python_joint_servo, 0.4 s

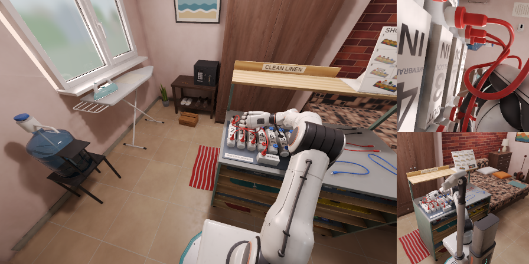R joints 16 47 72 41 93 146, 803 42 950, 72 45 -52, -53 85 1, 0, tips 17 54 153, 26 80 158, 9 64 89, -14 61 79, -31 60 72. Torso joints 470. Base. Head 14 43. Camera 19 175 1541, 71 17 -69, 23 -97 0
arm.servo_j([0.277, 0.824, 1.255, 0.714, 1.621, 2.552])
arm.gripper.move(0.000)
arm.move_thumb(0.017, 0.054, 0.153)
arm.move_index(0.026, 0.080, 0.158)
arm.move_middle(0.009, 0.064, 0.089)
arm.move_ring(-0.014, 0.061, 0.079)
arm.move_little(-0.031, 0.060, 0.072)
torso.move(0.470)
base.move(0.000, 0.000, 0.000)
head.move(0.236, 0.757)

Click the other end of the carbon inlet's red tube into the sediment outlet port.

arm.servo_j([0.277, 0.813, 1.259, 0.704, 1.625, 2.556])
arm.move_thumb(0.028, 0.079, 0.140)
arm.move_index(0.031, 0.053, 0.140)
arm.move_middle(0.009, 0.064, 0.090)
